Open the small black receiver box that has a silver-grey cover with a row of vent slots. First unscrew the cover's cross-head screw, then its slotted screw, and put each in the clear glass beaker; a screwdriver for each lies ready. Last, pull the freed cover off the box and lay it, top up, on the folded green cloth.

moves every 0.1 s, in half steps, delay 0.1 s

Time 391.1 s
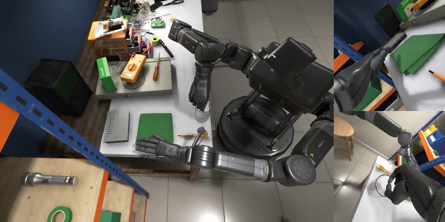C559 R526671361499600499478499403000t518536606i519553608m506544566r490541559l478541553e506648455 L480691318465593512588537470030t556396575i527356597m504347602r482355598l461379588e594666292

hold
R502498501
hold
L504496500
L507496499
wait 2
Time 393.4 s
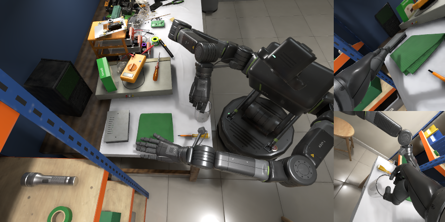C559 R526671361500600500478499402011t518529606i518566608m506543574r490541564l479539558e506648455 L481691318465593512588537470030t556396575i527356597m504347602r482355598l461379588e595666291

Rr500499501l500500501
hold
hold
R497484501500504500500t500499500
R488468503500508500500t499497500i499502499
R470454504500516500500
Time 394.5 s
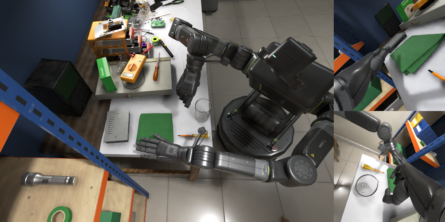C559 R510662363499600499456499410021t516522606i517572607m506543574r490540566l479539559e507646455 L481691318465593512588537470030t556396575i527356597m504347602r482355598l461379588e594666291

R385494507498546504500t499492502i499507502 L495504535498494490500
R386494505498544504500t500497501i500503500 L494506548499492488500
R390500500498542504500t499493507i499507507 L493508549500492487500
R391506494498542504500i499504505 L491508549500492487500
R394512487498542504500t499493509i499508511 L491508540498494490500
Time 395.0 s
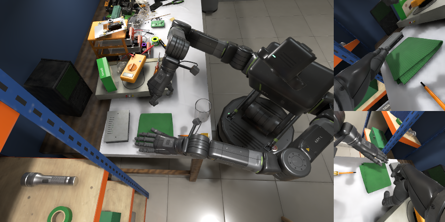C559 R481661364498600498426497433032t516515609i516579610m506543574r490540566l479539559e506647453 L479693327472596510592529474030t556396575i527356597m504347602r482355598l461379588e590663297

R397518480498540504500t500496506e489494451 L493508534499496493500
R401522472500540504500t500495507i500506509e490492440 L492510527499496493500
R403526467500538504500t500498503i500501501e489496431 L490512526
R405532463498536504500t500495505i500505503e487502422 L487516523500498496500
R406534461498536504500t501497503i500501502e492502417 L485516518
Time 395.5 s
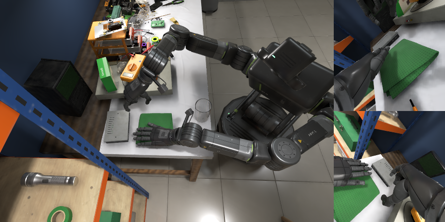C559 R455666359496600499408496461045t515506621i515589623m506543574r490540566l479539559e503646441 L476696335479597508595522477030t556396575i527356597m504347602r482355598l461379588e585662305

R409532459498534504500t502494502i500506502 L488514517
R413534460498534504500t500498501i500500501 L491516516500498500500
R430528466498528504500t499494500i500505500 L491512509
R452518476498520504500t499490499i501509499 L495508506
R475506487t500488498i501511498
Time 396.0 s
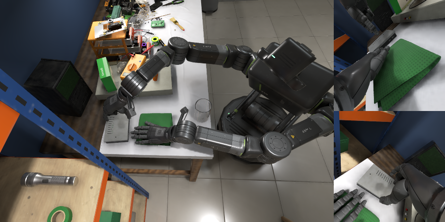C559 R433675351495600500401495489054t516500624i515595626m506543574r490540566l479539559e502647419 L472700339481598508596521479030t556396575i527356597m504347602r482355598l461379588e581664312

Rt500492499
L504498502
R504498500 L504498502
hold
hold
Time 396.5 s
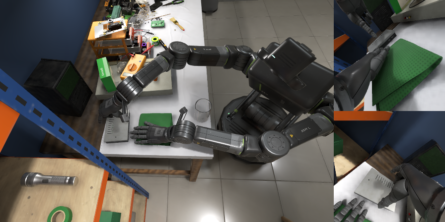C559 R429676349493600499400493493071t515488623i515605624m506543574r490540566l479539559e503648415 L472701339480598508595521479030t556396575i527356597m504347602r482355598l461379588e581664312

Rt500497499i500504499m500501504r500500501 Li501500500
Rt500490495i502512494m499508519r499501511l500500502
Rt499483490i504516491m497540539r497521539l499505527
Rt502480486i505519486m496573532r495561546l495535545
Rt501486488i504516488m496569514r497586523l492577527
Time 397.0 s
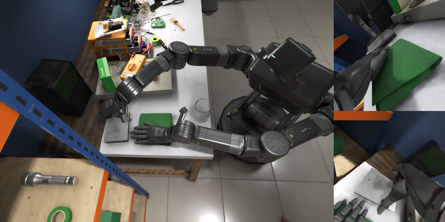C559 R429676349493600499400493493096t515474616i518617619m503566608r488549595l477538578e503648415 L472701339480598508595521479030t556396575i527356596m504347602r482355598l461379588e581664312

Rt500492493i502511490m502548494r500562501l492579495
Rt498497497i501503495m502521492r502527492
Rt499499499r501512494
R504498500t500502501i500493505m501499502r500503500l501498502 Li500500499
R503510499t500508507i500489510m500491508r500495506l502491509
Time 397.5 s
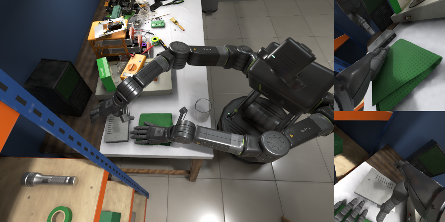C559 R429676349493600499400493493096t515464607i521629607m504630608r487628607l470623585e503648415 L472701339480598508595521479030t556396575i527356596m504347602r482355598l461379588e581664312

R502524501t500512509i500489509m500488510r500488509 Li500501500
R502538501500502500500t500511508i500494504m500489508r500495504l501498502 Li500500501
R504540502t500508505i500495503m500494504r500495504l500497503
R504538500t500502502m500500499r500497502
R504536500t500508503i500490504m500496500 Ll499498497
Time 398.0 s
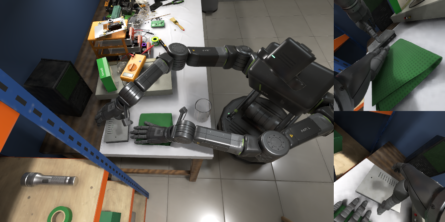C559 R429684349493600499400493494096t515478617i521617617m504616620r487618615l472615594e502651416 L472701339480598508595521479030t556396575i527356596m504347602r482355598l461379588e581664312

R503530499t500496497i500499501m500499501 Li500501501
R504524502t500499499e498508499 Ll500498497
R504516502t500506502i499500500m500501500
R504510502t501524508i500489504m500495501 Li500500499l500498497
Rt500499500i500501500m500501500
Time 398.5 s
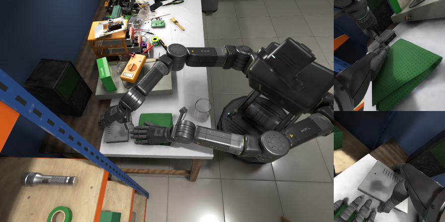C559 R429691349493600499400493494096t515483619i521612620m504615620r487616616l472613596e501653418 L472701339480598508595521479030t556396575i527356597m504347602r482355598l461379588e581664312

R503502499t500491496m500501500 Li500501500
Rt500488495i500506497 Li500500501
Rt500500501i500496503m500496503r500495503l500495503
Rt500509505i500489505m500490505r500490505l500491507
Ri500486506m500488505r500488505l500490507 Ll499498496
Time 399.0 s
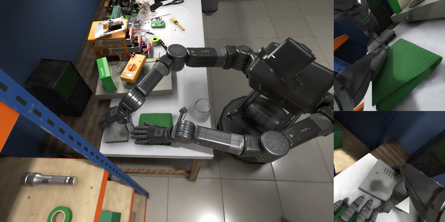C559 R429692349493600499400493494096t515480619i521613621m504613622r487613618l472609598e501654418 L472701339480598508595521479030t556396575i527356596m504347602r482355598l461379588e581664312

Rt500504502i500497501m500488502r500489503l501490506 Li500501501
Rt500500499m500490501r500493501l501492504 Ll499498497
Rm500495500r500498500l500503498 Ll500498497
Rt500518504i500490503r500499500 Li500501500
Rt500538506i499481505m500494501r500495501 Li500500499
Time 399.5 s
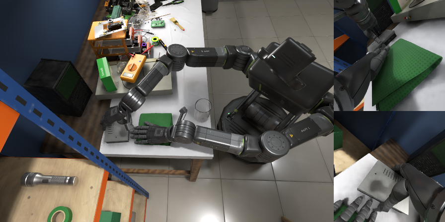C559 R429692349493600500400493493096t515482620i521608623m504599625r487601622l472602603e501654418 L472701339480598508595521479030t556396575i527356596m504347602r482355598l460379588e581664312

Rt501554502i499472505m500487500r500493501 Li500501500
Rt501549501m500484500r501492501
Rt501546500i500472505r501491501 Li500500501
Rm501483500 Li500500501
Li500499500l499498496
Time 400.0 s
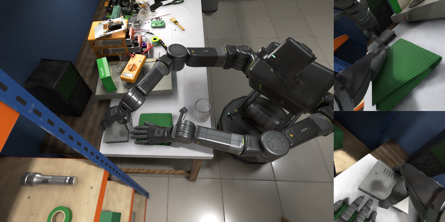C559 R430691349494600499400494493096t516491622i521607623m503600625r487602621l472605602e501654418 L472701339480598508595521479030t556396575i527357597m504347602r482355598l461379588e581664313

hold
hold
R504500502 L499498497i500499499l500498497
R505500502t498544499i500469505r501488502 L495500496
R508500501 L493500497i500501500
R510500502 L494498499i500501500
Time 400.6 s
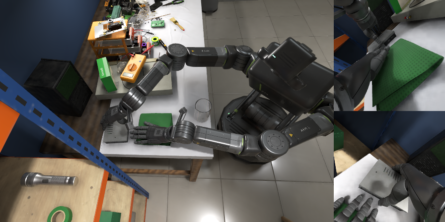C559 R430691349493600499400493493096t517493624i521610622m504604626r487606621l472605602e501654419 L471701339480598508595521479031t556396575i527354595m504347602r482355598l461379588e580665314

R513500501 L496498500i500501501
R513500501 L498498499m500499499
R513500500t496541499 L500500500m499499498
L500502500i500501501m498496495
R512500499t494541499m502479500 L500502500499500497500m498496494
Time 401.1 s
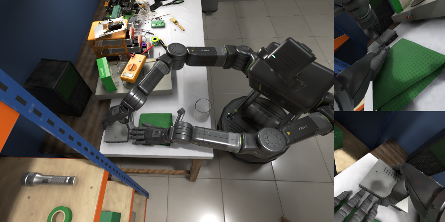C559 R431691349494600499400493494096t518495624i520610622m503604625r487605621l472605602e500654420 L469701338480598508595522479028t556396575i527356596m506350606r482355598l461379588e579665316

L502500501m497495495
Rt493540499 Lm496495494
Lm496494493
Rt492540498i501467506 Lm496493492
R510500498502494501500 Lm495491489
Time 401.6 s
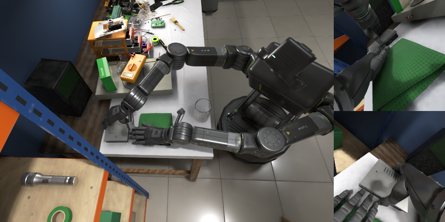C559 R431691350494600499400494495096t517494624i520610622m503604625r487606621l472605602e500654420 L469702338479597508595522478027t556396575i527357597m506352607r482355598l461379588e579666317

R510498498503490499500 L502500501m495490489
R510496498501488498500 L500502500m495489488
R511492496502490496500t491539498i501466506r502487503 L498502499m495489488
R513490495502492495500t500544498i500470507m501481500r501491502 Lm494489487
R514488493501492492500 Lm493489486
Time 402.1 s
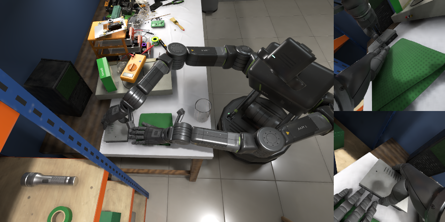C559 R431691350494600499400494492096t517496624i520611621m503605625r487606621l472605602e500654420 L468702338479597508595522478028t556396575i527357597m507351607r482355598l461379588e579666317

R514488493 Lm492488484
R514490493 Lm493488483
Rt494540497i501464508r502490502 Lm494488483
R516492494502494496500 Lt499500500e490512526
R514492493t491540497 L504498502
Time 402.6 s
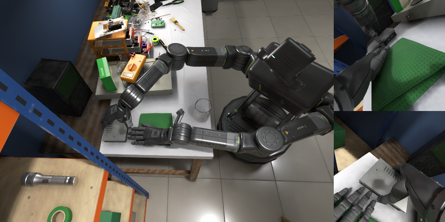C559 R431690350497600500400497492096t523499624i519615620m502607625r486607621l472605602e501653419 L468702338479597508595522478029t556396574i527357597m504348604r482355598l461379588e578666318

R514490493501494494500 Lm495489483l500501500
R514488493t490541497 Lt499500500m495490486
R514488493500494496500 L503498499t499499500m495491486l499498497
Rt496542497i501466508 Lt499499500m496491485l499496495
Lm496491485
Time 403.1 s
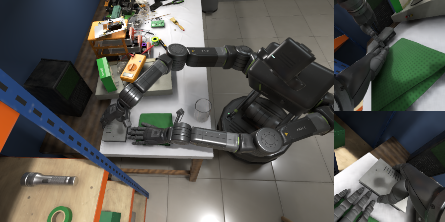C559 R431689350500600500400500492096t522498624i519615620m502607625r486607621l472605602e501653417 L468702338479597508595522478029t555396574i527357597m504347603r482355598l461381590e578668318

hold
Lt499500501m496489484
Lm497488483
R514496493 L505496502m497491490
R512502492500492500500t492541497i502465509 L510494502
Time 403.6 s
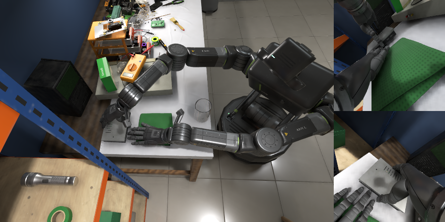C559 R431689350500600500400500492096t525498624i519615619m502607625r486607621l472605602e501653417 L468703338479597508595522478030t556396574i527357597m503346599r482355598l461380589e578668318

R510506493499492502500t494541497i501465509 L514490502m498493491
R507508494498494504500 L519488502t501501501e503486493
R503506497 L521486503m500493490e507484485
R503502499499496502500 L523488502t501501500m501496494
R502502496501496503500 L518492504m502497495
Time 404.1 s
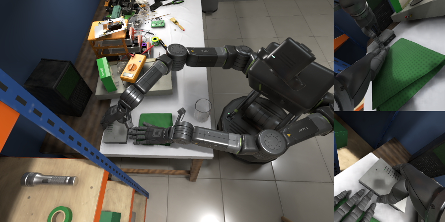C559 R431690349498600499401498490096t524497624i519615620m503607625r486607621l472605602e501654418 L470701339481598508595521479032t556396575i527357597m501342596r482355598l461380588e580666315

R501500492t496543497i501467508m501480501r501491502 L514496508t500500499m503505506
R503500488 L508498512m502507509
R506500487t498546497i501472506m501484500r501494501 L506498511m501506508
R505500489t499545498i501473506m501485500r501495501 L505498509l500498496
hold
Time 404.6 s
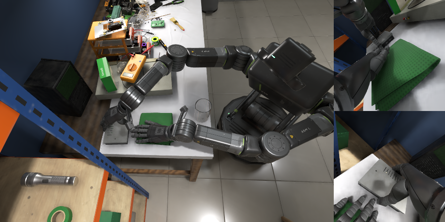C559 R431691347497600499401497488096t522495624i519610622m502603626r486604622l472605602e501654417 L472701340481598508596521479030t556397574i527357597m504345600r482355598l460379588e581665312

Ll500497496
Rt501546498i501474506 Ll500497495
Ll500500499
L501498498
Rt502546497i500474506 L495498496l499498497
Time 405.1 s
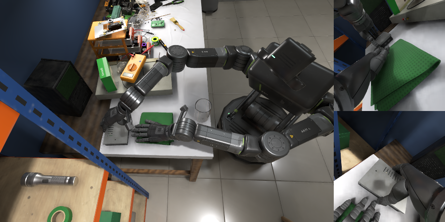C559 R431690347497600499401497488096t522495624i519610622m502604626r486604622l472605602e501654416 L473701341481598508595521479030t556397574i527357597m504346602r482355598l461379588e581665312

R504500500502498501500 L490502493
L490502493l499497495
R507500499500498500500 L493500497l500498497
R512498499500498500500 L496500498
R518498499501498498500t500546497r500494501 L498500499l500501500
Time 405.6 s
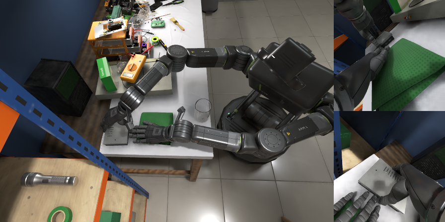C559 R431691347497600499401497486096t525496624i518611621m502604625r486604622l472605602e501654417 L470702340481598508596520479030t556397574i527357597m505347602r482355598l461379588e579666316

R522496499 L500502500l499498497
R523496497502496496500t498543497m501482500 L502504501l499497496
R521494497502496496500 L502506501
R519490493502496495500t496541497i502468509m502479501r502491502 L503506499i498498499m498494494
R517488492501498492500t491539497i503465509m503479501 L503506499m497493493
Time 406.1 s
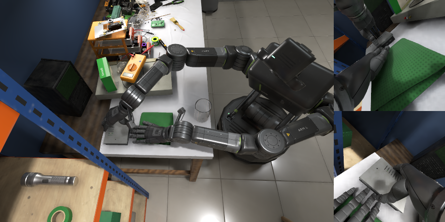C559 R433690348499600500401499486096t529501624i517616619m501608624r485607621l472605602e501654418 L469702340479597508595523478027t556397574i528358598m506352607r482355598l460379588e579667316

R517486492501496492500 L503506499i497498498m497493492
R516488494501496492500 Li497498497m497494494
R514488493501496492500 L503506499i496498498m496494493
R514488493501496492500 L503508499m496492491
R516488494501496492500 Li495500500m496490488
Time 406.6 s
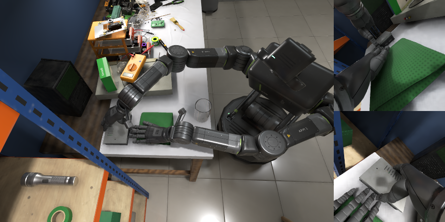C559 R433689348504600501401504487096t527501625i517617619m501609624r485608621l472605602e501653416 L469702340477597509594524478029t556396574i529354594m505351607r482355598l460379588e580667315

R516490494m503477501r502495502 Lt502501500i495500500m497490488
Li495501501m497490487
R516492494500494496500 Li495502503m496489486
Lt503501501i495503504m496488484
Rr502492502 Li495504505m496490486
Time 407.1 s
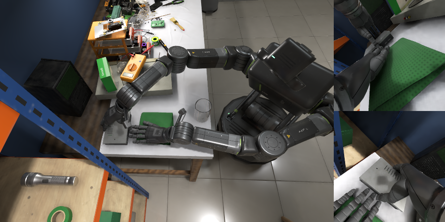C559 R433689348506600501401506487096t527501625i518618618m501610624r486610620l472605602e501653414 L469703340477597509594524477031t556397574i528352591m505349605r482355598l460379588e580668314

Lt501500501i495505506
R516492494501496494500 Lt497500501i494506507m496490485
R516490494502496490500 Lt498500501i494507507
R513490495501494487500 Lt498500501i494507508m496489484
R513488495500494485500 L503506497m496489483
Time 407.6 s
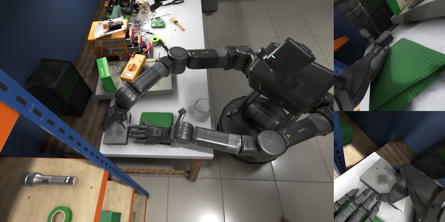C559 R433689348508600502401508487096t527501625i518618618m501610624r486609620l472605602e502653412 L469703340477597509594524477030t556396574i527352591m504349606r482355598l460379588e580668315

R511486494501494483500 Li495508509m497489483
R511486494503496484500 Li496508509m497489483l500501500
R514492493501496487500 Lt498500501i502500501m496491485
Li504498499m495495490l500498497
Li503497498m495495490l499496495
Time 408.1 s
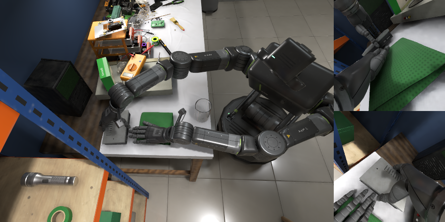C559 R432687348517599502402517487096t525501625i518618618m501610624r486610620l472605602e504652404 L469703340477597509594524478029t556396574i524358599m506345600r482355598l461381590e580668315

Lt497500502i503498498m494494487l499496494
Li502499498m494492486
Li502503503m495489484l500498497
R514498498 Li502504504m495488485l500501500
Li502504504m495488487
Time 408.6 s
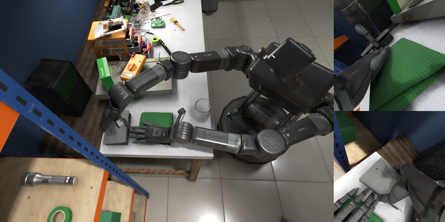C559 R433687347517598502403518486096t525500625i518617619m502610624r486609620l472605602e504652404 L469703340478597509595523478028t556396574i526355596m505351601r482355598l460379588e579667316

Li502501500m495487487l500497496
R511498496502496496500 L505504498i502504504m494485484
R509498495 L510502498i502501499m495486483l499496494
R509498495500496496500 L512500499t497499501i502505503m494488484l499497496
R510498498500496496500 L513498500i502501499m495490487l499498497
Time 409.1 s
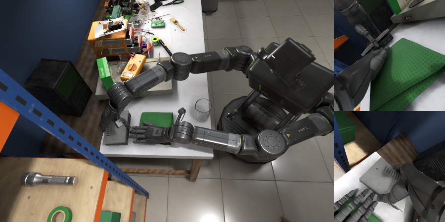C559 R432687347518598503403518486096t525500625i518617619m502609624r486609620l472605602e505652402 L470703340479597509595523478030t556396575i527356596m504347601r482355598l461379588e579667315

R507496499t496540496i501465509m501478501r501493502 L515496500i502503500m496491488
R507494499 L516492499i501499497m496493490
R504490500 L519486498i499500501m498494491l500498497
R504486502501500503500 L521478497i498500502
R504484502500500504500t497542497i501469508m501481501 L528466495t501500500m503503505
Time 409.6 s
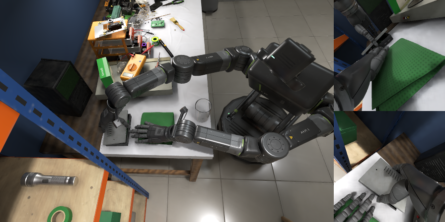C559 R431686346520598503403520485096t524498624i519615620m502607624r486608621l472605602e507651397 L473701340480598508595521479033t553396575i528358596m500338589r482355598l460379588e581666312

R503484503499500508500 L535456490t501500499i499500501m504508512
R505480504499500511500 L547448479500498500500t501500499i500498499m503508512e532468453
R506478505499500513500 L559448467499494502500t504501499m502505507
R508474501498500514500 L571446455499492502500t500500499
R510472502498500514500t498543497i500470508r501495501 L579450448501492503500t501500500i500500499
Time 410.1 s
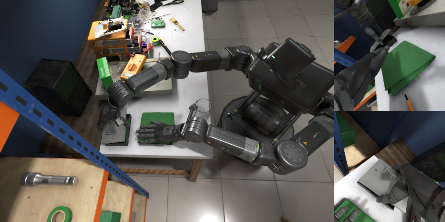C559 R431682347512599502402512485096t524498624i519614620m502607624r486608621l472605602e505650403 L483690335479598507596522481030t556396574i527356597m504346601r482355598l461379588e588659301

R511472501498500514500e496488529 L582450445501490503500t499500500i500499498
R510474502497500512500 L587452445498490504500i500500499e574472435
R510476502498500510500 L589454448498488504500i500500501e577472441
R510480502 L592458447498488504500e582476445
L596464449500486504500e588484448
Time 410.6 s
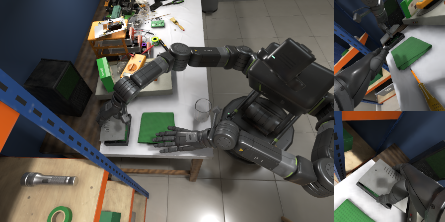C559 R432677347502600500401502485096t524498624i519614620m502607624r486608621l472605602e504647412 L503679321475597504596525489030t555396574i527356596m504346601r482355598l461379588e606651283

Rt499543497i500471508r501496501 L597466447500484504500e590488453
L599468451500482504500e592492458
R504496500499500502500 L594468453498484505500e588494465
Rr500492502 L584472459498484505500e582492474
L570478466498486504500l500501501
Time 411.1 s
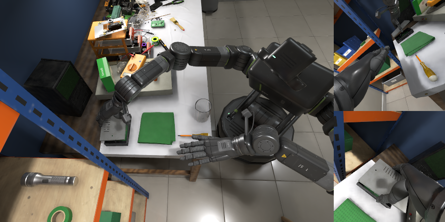C559 R433676347501600500401501485096t525498624i518615620m502607624r486607621l472605602e504646412 L525671309470595500595530502030t555396574i527356597m504346601r482355598l460379588e629647272

R502496501 L553484476l500498497
L534488483500496500500
L517494492
Rt498546497m502485501r501494501
hold
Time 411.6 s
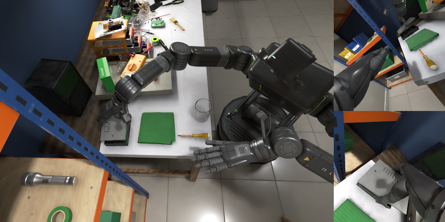C559 R433676347501600500401501485096t526496624i518612621m501604625r486604621l472605602e503647412 L535669304469595498595531508030t555396574i527356597m504346601r482355598l461379588e641647269

hold
R519498502
R536498503497502501500t497545497i500475507
R556498503493504501500
R567500502491506500500
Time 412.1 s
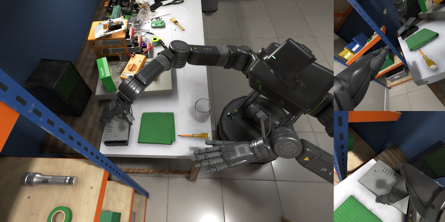C559 R437676347500600499401500486096t527497624i518613621m501604625r486604621l472605602e503647415 L535669304469595498595531508030t555396574i527356597m504346601r482355598l461379588e641647269

R574502501491506500500t496546496
R576502502493504501500 L503498499
R576500502493504501500t495545497i500475507m503484501
R576500502493506501500
R574502501491506500500e501498527
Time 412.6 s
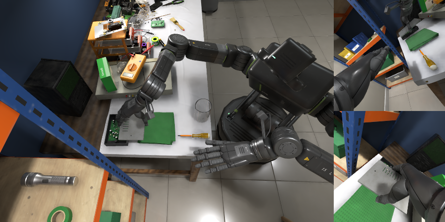C559 R454677347498600492401498490096t526497624i518613621m502605625r486605621l472605602e502647427 L535669304469595498595531508030t555396574i527356597m504346601r482355598l461379588e641647269

R572504502491504500500t497547496
R563508502493504501500
R555516501496504500500
R544524500t497545496i499476506
R532528502498502499500 Ll500501501
